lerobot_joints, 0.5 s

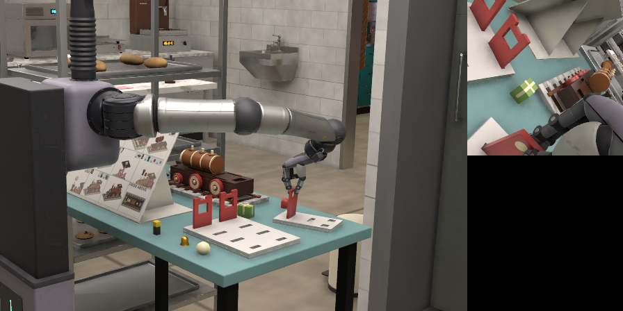R joints 94 41 62 43 -32 -92 -115, 535 -268 89, -2 4 -100, -33 94 5, 2, tips 13 27 105, 19 42 106, 6 42 105, -9 34 50. Torso joints 829. Base. Camera -837 -1593 615, 64 73 -22, 76 -65 2
{"j1.pos": 94.3, "j2.pos": 41.5, "j3.pos": 61.7, "j4.pos": 43.1, "j5.pos": -32.4, "j6.pos": -91.8, "j7.pos": -115.5, "grip.pos": 3, "thumb_x.pos": 12.6, "thumb_y.pos": 27.2, "thumb_z.pos": 104.7, "index_x.pos": 19.3, "index_y.pos": 41.9, "index_z.pos": 105.5, "middle_x.pos": 5.7, "middle_y.pos": 42.4, "middle_z.pos": 105.2, "ring_x.pos": -8.7, "ring_y.pos": 34.1, "ring_z.pos": 49.6, "t1.pos": 829.0, "forward.pos": 0.0, "left.pos": 0.0, "turn_left.pos": 0.0}

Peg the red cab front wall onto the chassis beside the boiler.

{"j1.pos": 103.3, "j2.pos": 44.1, "j3.pos": 61.2, "j4.pos": 50.3, "j5.pos": -32.2, "j6.pos": -93.1, "j7.pos": -106.8, "grip.pos": 0, "thumb_x.pos": 13.5, "thumb_y.pos": 39.8, "thumb_z.pos": 100.7, "index_x.pos": 17.9, "index_y.pos": 36.1, "index_z.pos": 103.6, "middle_x.pos": 4.6, "middle_y.pos": 37.4, "middle_z.pos": 103.4, "ring_x.pos": -8.7, "ring_y.pos": 35.1, "ring_z.pos": 47.7, "t1.pos": 829.1, "forward.pos": 0.0, "left.pos": 0.1, "turn_left.pos": 0.0}
